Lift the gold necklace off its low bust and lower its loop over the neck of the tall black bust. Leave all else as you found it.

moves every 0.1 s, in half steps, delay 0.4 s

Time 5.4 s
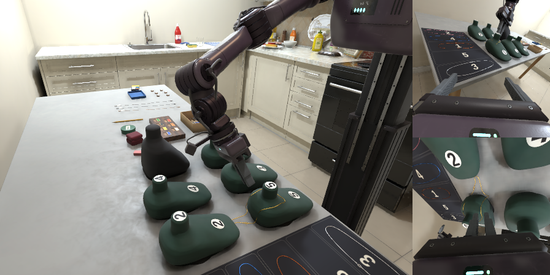C527 R533600371549585481474535590012e537513441 L617606331410536525519479596110e706507335

R506502503e507500491
Re505500492
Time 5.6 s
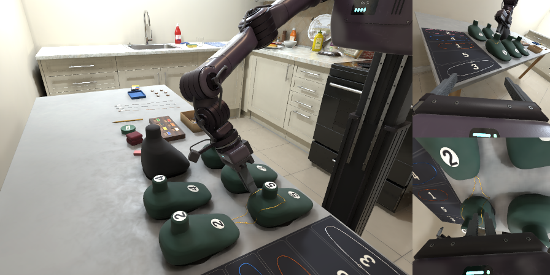C527 R535604370549585481474534590012e540512436 L617606331410535525519479596110e706507335

hold
hold
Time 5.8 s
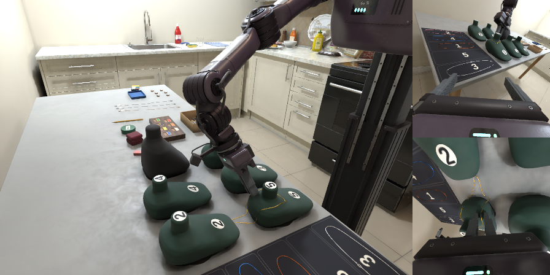C527 R536606369549585481474534590012e542512434 L617606331410535525519479596110e706507335

R506500505e500500496
R506500505500500500487e500498496
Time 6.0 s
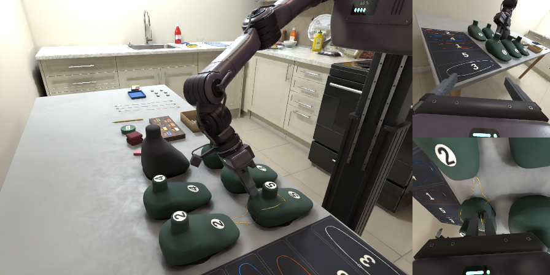C527 R536606369549585481475534590012e542512434 L617606331410536525519479596110e706507335

Re502498496
hold
hold
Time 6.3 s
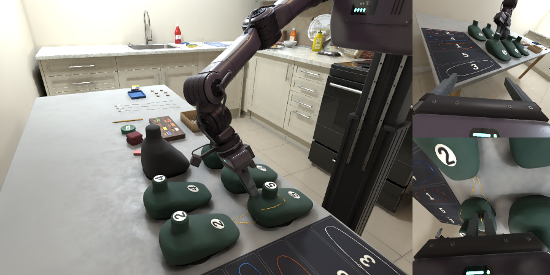C527 R536606369549585481474534590012e542512433 L617606331410536525519479596110e706507335

hold
hold
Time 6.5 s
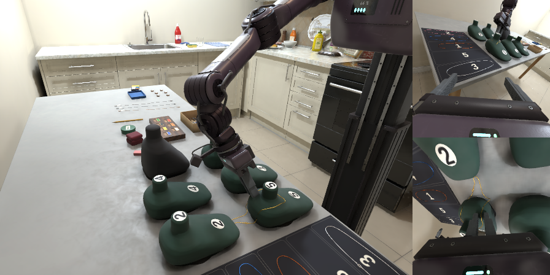C527 R536606369549585482474534590012e542512434 L617606331410536525519479596110e706507335

R503502508
R499490510
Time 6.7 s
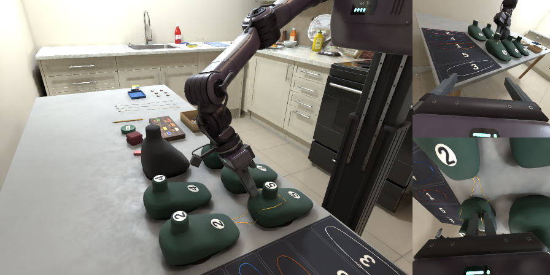C527 R536606369549585482474534590012e542512434 L617606331410535525519479596110e706507335

R495474510e473492526
R495456506e465482533
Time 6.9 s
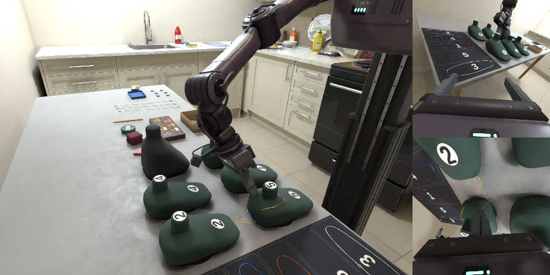C527 R536606369549585481474535590001e542512434 L617606331410535525519479596110e706507335

R500446504e467476531
R508436499e469470527
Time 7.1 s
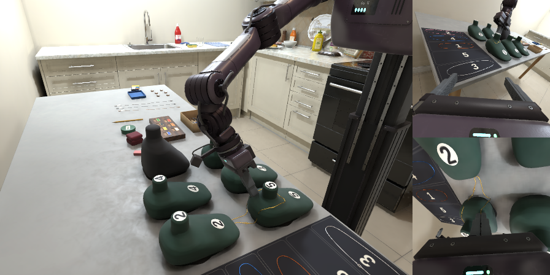C527 R536606369549585481474535590001e542512434 L617606331410535525519479596110e706507335

R515434495e472466519
R513444495e481468510
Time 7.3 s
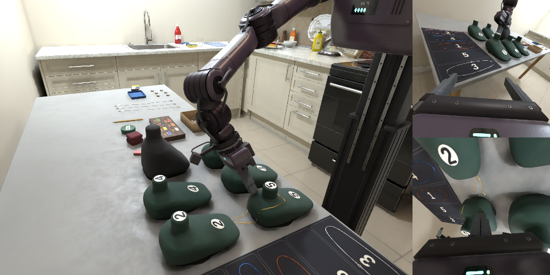C527 R535603369549585481475534590000e539511437 L617606331410535525519479596110e706507335

R510460497e488474501
R506480501e496486500
